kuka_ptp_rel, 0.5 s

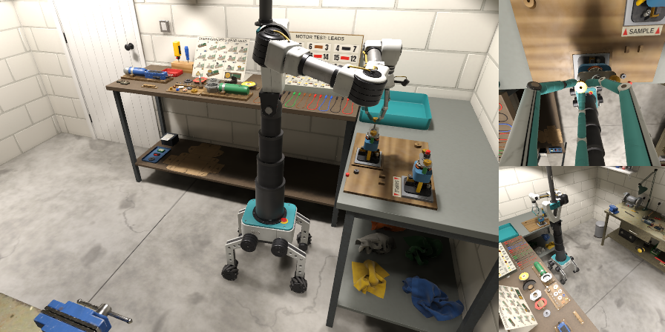R joints 78 30 -83 120 82 -97 -141, 470 -15 1038, -1 0 -100, -64 -77 1, 20, tips 0 -18 199, 13 7 199, -14 8 199. Torso joints 475. Base. Camera 248 -1418 1658, -21 81 -54, 97 23 -2

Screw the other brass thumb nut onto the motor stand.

PTP_REL {A1 -0.11, A2 -0.03, A3 -0.06, A4 -0.03, A5 -0.11, A6 0.11, A7 -0.34}
GRIP(5.2)
SET_thumb({thumb_x 0.0, thumb_y -3.1, thumb_z 0.8})
SET_index({index_x 3.8, index_y 2.2, index_z 1.1})
SET_middle({middle_x -3.6, middle_y 1.3, middle_z 1.0})
